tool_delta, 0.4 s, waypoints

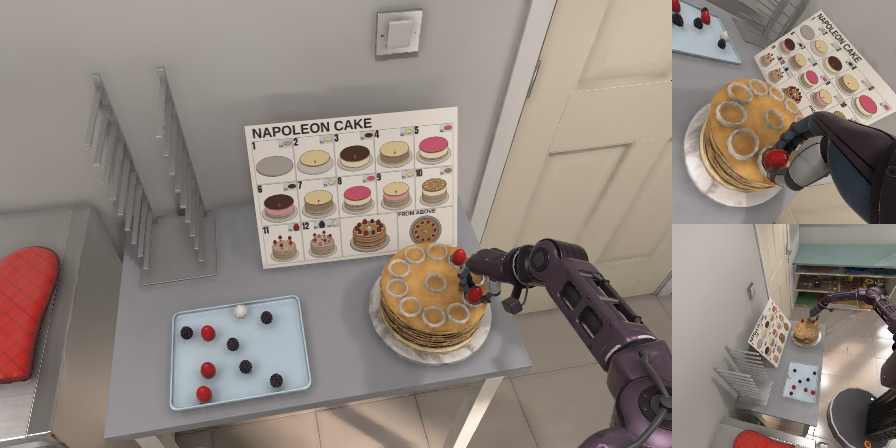R 242 798 523, 0 100 0, -64 0 77, 21, tips 13 22 104, 20 57 105, 6 55 105, -8 35 51, -18 34 47. Base. Camera 1721, -1 76 65, 100 1 0

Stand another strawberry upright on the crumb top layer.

R501500503500500500507t500496500i500504500m500504500r500500500l500500500 B500500500
